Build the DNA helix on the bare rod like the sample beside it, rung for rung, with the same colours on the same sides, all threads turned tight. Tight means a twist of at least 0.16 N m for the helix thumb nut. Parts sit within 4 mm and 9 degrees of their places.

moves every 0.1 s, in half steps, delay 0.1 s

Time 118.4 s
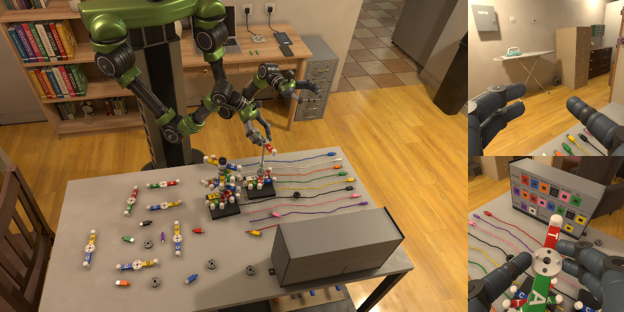C546 R533699463551550430429478433027t500477645i512519646m488523647e439732513 L587686519592502462462514409043t500531645i512470646m488470646e497751582

R497578501
R497598501
R497610501
R496612502
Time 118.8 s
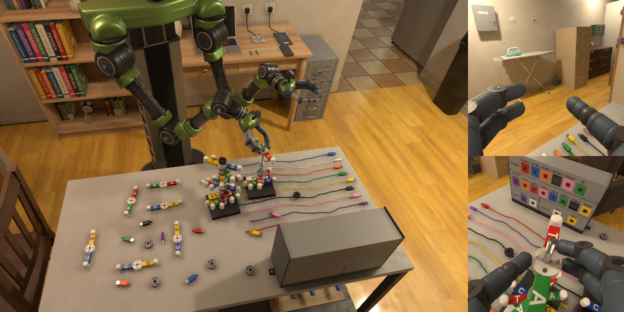C546 R533714463550550430429478433027t500477645i512519646m488523647e431738516 L587686518592502462462514409043t500531645i512470646m488470646e497751582

R496610502
R496604502
R497584501
R497560501
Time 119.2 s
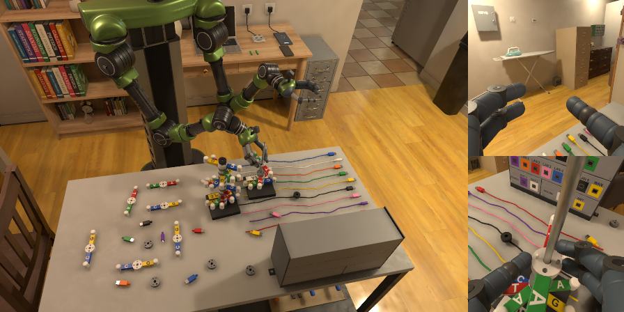C546 R533733463550550430429478433027t500477645i512519646m488523647e423744520 L587686519592502462462514409043t500531645i512470646m488470646e497751582

R497538501
R497526501
R497518501
R497514501t500502500
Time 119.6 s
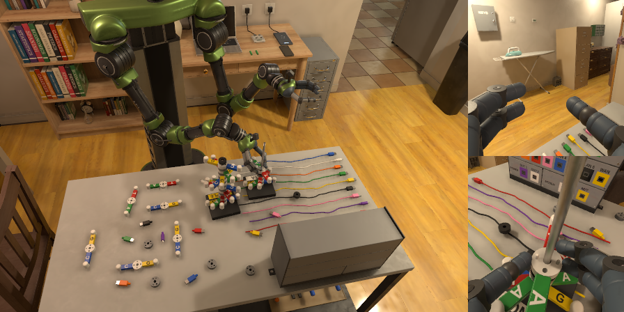C546 R533739463550550430429478433027t500477645i512519646m488523647e420745521 L587686519592502462462514409043t500531645i512470646m488470646e497751582

R497510501
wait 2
Ri500501500
Rt500501499
Rm500497499
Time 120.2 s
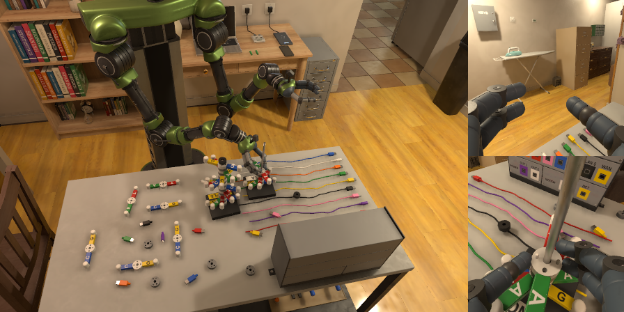C546 R533740463550550430429478433028t500476646i512519646m488523647e420745521 L587686519592502462462514409043t500531645i512470646m488470646e497751582

hold
Rt500501500m500498500
Rm500500501
Rt500499500i500501500m500502500
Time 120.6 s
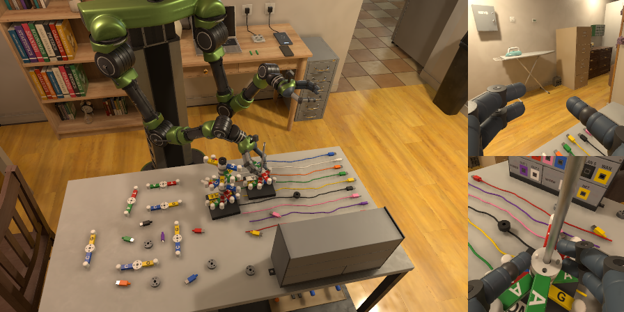C546 R533740463550550430429478433028t500476645i512520646m488523647e420745521 L587686518592502462462514409043t500531645i512470646m488470646e497751582

Rt500497500i500503500m500503500
Rt500495500i500505500m500504499
Rt500495500i500507500m500505499
Ri500506500
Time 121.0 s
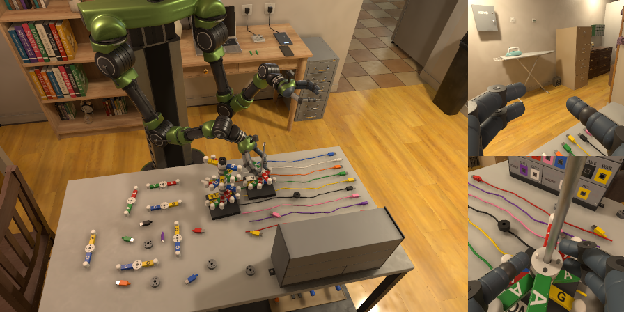C546 R533740463550550430429478433037t500472646i512524646m488527647e420745521 L587686518592502462462514409043t500531645i512470646m488470646e497751582

Rm500502500
R496486502t500498500i500504500m500502500
R494466506m500501500
R484450518
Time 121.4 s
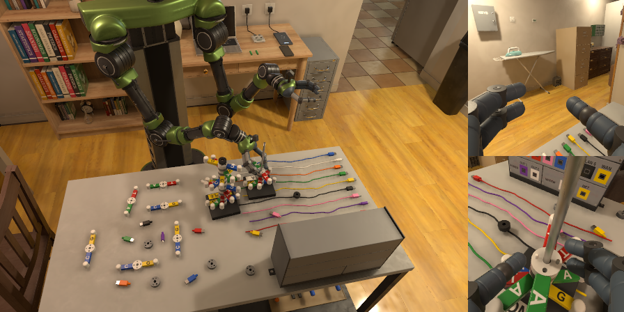C546 R533739463550550430429478433043t500469646i512529646m488530646e420745521 L587686518592502462462514409043t500531645i512470646m488470646e497751582

R468444541
R442452556
R413462562500504500500
R386478548
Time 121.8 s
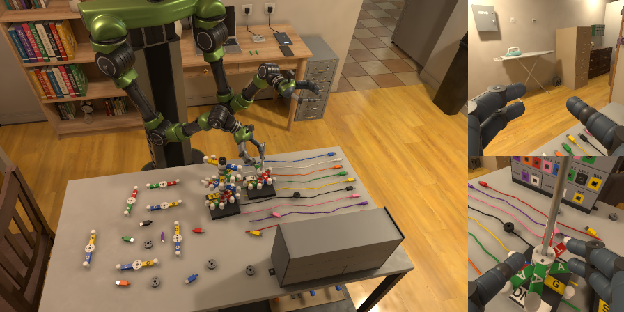C546 R524730471550550430429478433044t500469646i512530646m488530646e417747524 L587686519592502462462514409043t500531645i512470646m488470646e497751582

R367494526500506500500
R358508502500506500500
R355518484500506500500
R356526471500506500500
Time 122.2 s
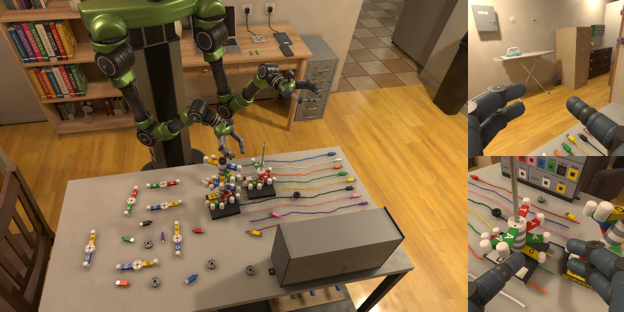C546 R501730474548550428427478435044t500469646i512530646m488530646e399752529 L587686518592502461462514409043t500531645i512470646m488470646e497751582

R359528458
R366530446500506500500
R373530436
R380532424
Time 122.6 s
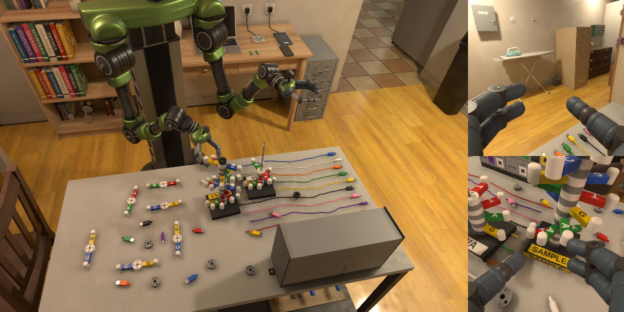C546 R478736465547550427425479437044t500469646i512530646m488530646e382754537 L587686518592502461462514409043t500531645i512470646m488470646e498751582

R384532415499504502500
R391530405
R397528400500504500500
R404524392500504500500
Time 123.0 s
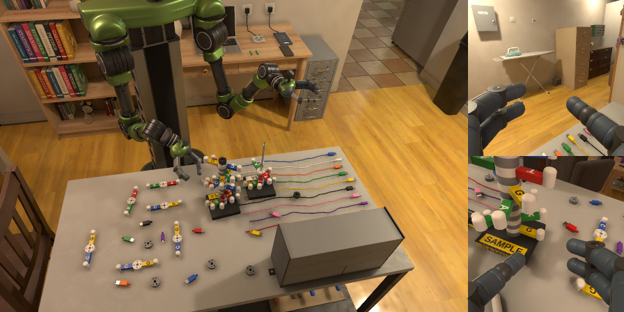C546 R459741449546550427425478438044t500469646i512530646m488530646e380754541 L587686518592502461462514409043t500531645i512470646m488470646e498751582

R410522386
R415518382499504502500
R419518380
R423514377500504500500
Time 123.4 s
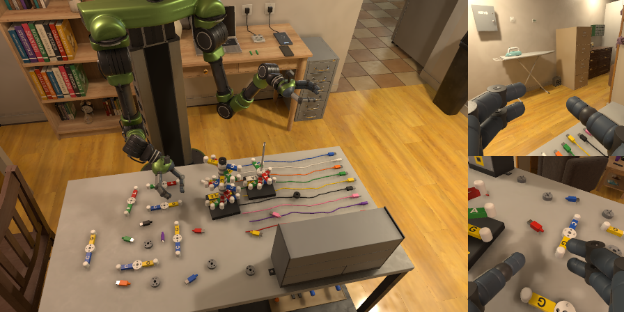C546 R444745428545550426424478439044t500469646i512530646m488530646e384754532 L587686518592502461462514409043t500531645i512470646m488470646e498751582

R426514375
R429512374
R429514374
R437522389499502502500
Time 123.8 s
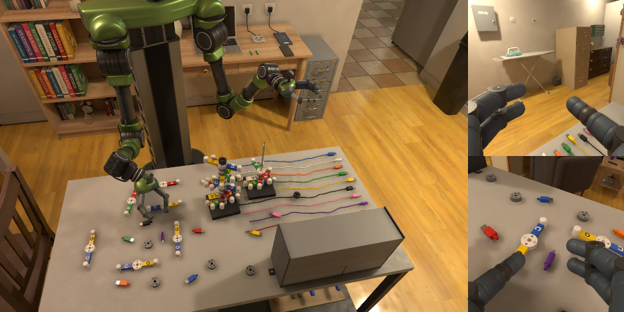C546 R431748406544550426423479440044t500469646i512530646m488530646e385752515 L587686518592502461462514409043t500531645i512470646m488470646e498751582

R448532412
R466532444
R481520474
hold
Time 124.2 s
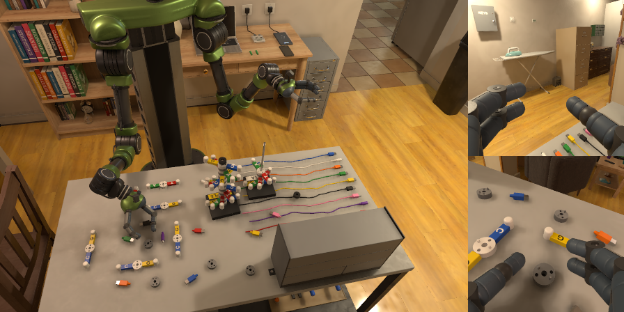C546 R424753394544550425423478440044t500469646i512530646m488530646e383749506 L587686518592502461462514409043t500531645i512470646m488470646e497751582

R499500502
hold
hold
hold
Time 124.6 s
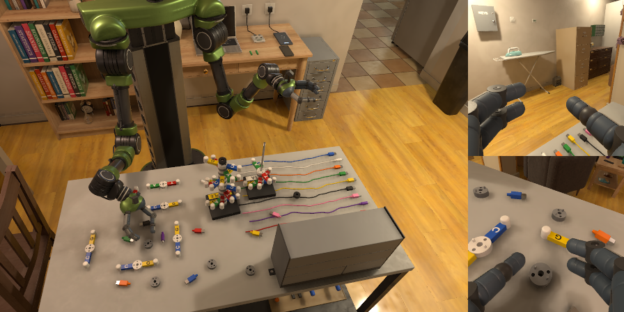C546 R424753394543550425423478440044t500469646i512530646m488530646e383749506 L587686518592502462462514409043t500531645i512470646m488470646e497751582

hold
R501498503
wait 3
R503524495
R506548490
R505564491
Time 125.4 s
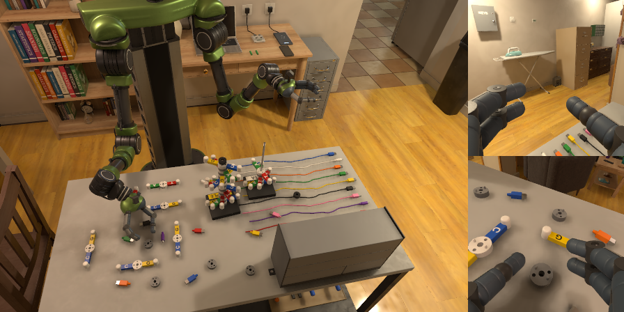C546 R424755393543550425423478441044t500469646i512530646m488530646e384749507 L587686518592502462462514409043t500531645i512470646m488470646e497751582

R503558495
R502546501
R501532503t500504500i500496500m500496500
R499518502t500505500i500495500m500495500
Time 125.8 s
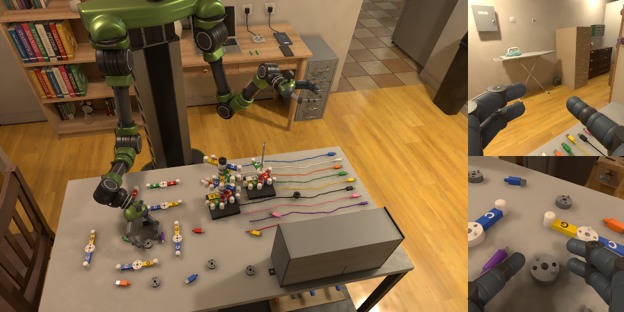C546 R425765392543550425423478440044t500469646i512530646m488530646e384750508 L587686518592502462462514409043t500531645i512470646m488470646e497751582

R499506502t500505500
Rt500505500i500495500m500495500
Rt500505500i500495500m500495500
Rt500507498i500495499m500495499
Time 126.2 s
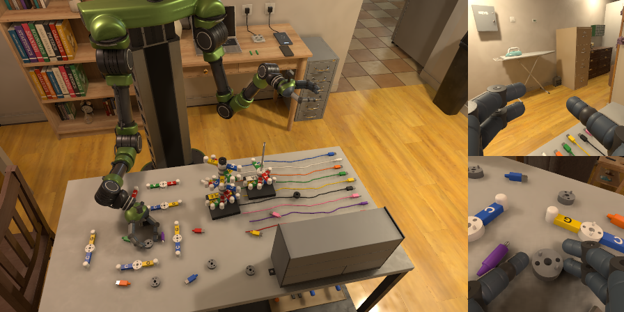C546 R425766392544550425423478440033t500474645i512524646m488524646e384750508 L587686519592502462462514409043t500531645i512470646m488470646e497751582

Rt500518494i500487496m500487496
Rt500526489i500481493m500479493
R497498501t500521491i500486495m500480493
R497486501t500515494i500494498m500480494
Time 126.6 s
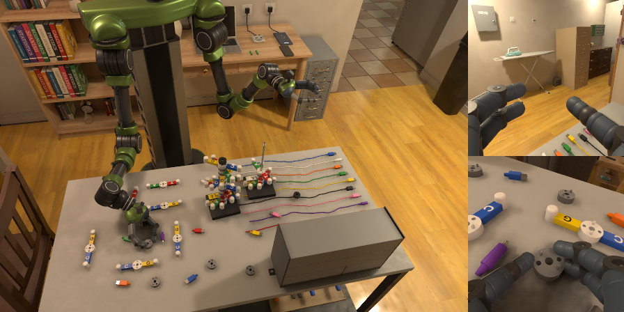C546 R425766392543550425423478441018t500483643i512509642m488526647e384750509 L587686518592502462462514409043t500531645i512470646m488470646e497751582

R499472502t500507499i500503502m500482495
R506448506500504500500t500501501i500508504m500486496
R517432515500508500500t500496502i500512505m500491498
R541428544500512500500t500497501i500510503m500492498
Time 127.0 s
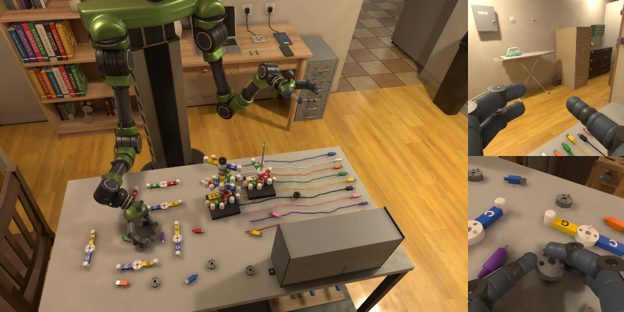C546 R425761393542550425422478441020t500481644i512511644m488526647e384750508 L587686518592502462462514409043t500531645i512470646m488470646e497751582

R566436573498514499500
R581450601498516499500
R585458613498516499500
R580466622500514500500
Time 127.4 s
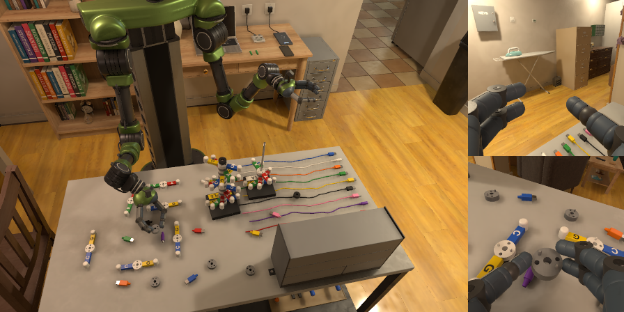C546 R436751405535550421417478449027t500477645i512519646m488523647e386753520 L587686518592502462462514409043t500531645i512470646m488470646e497751582

R576470624501512498500
R570474627501510498500t500503499
R567476628499510497500
R563476630498510499500
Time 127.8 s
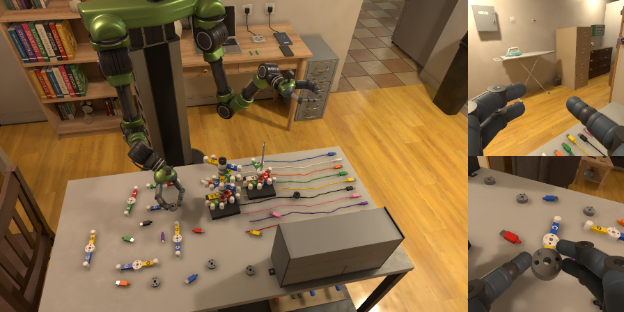C546 R450746427529550419413478455027t500477645i512519646m488523647e384754534 L587686518592502462462514409043t500531645i512470646m488470646e497751582

R562476632498508499500t500503499m500494498
R559474633500508500500t500504499i500499500
R559474633500508500500
R559470633500508500500
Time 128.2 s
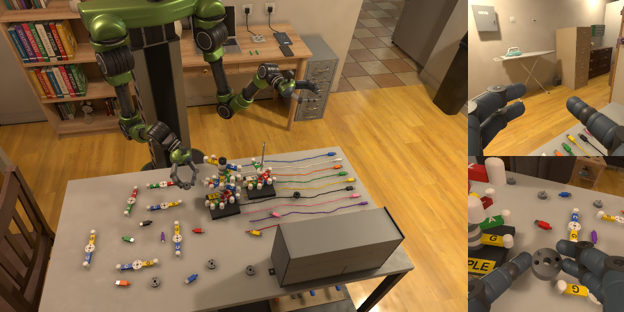C546 R461741450524550417411478461027t500477645i512519646m488523646e377754541 L587686518592502462462514409043t500531645i512470646m488470646e497751582

R560468631501506498500
R563462628501506498500
R566458622501506498500t500505499i500499500m500493499
R575448614500508500500t500506498m500493498
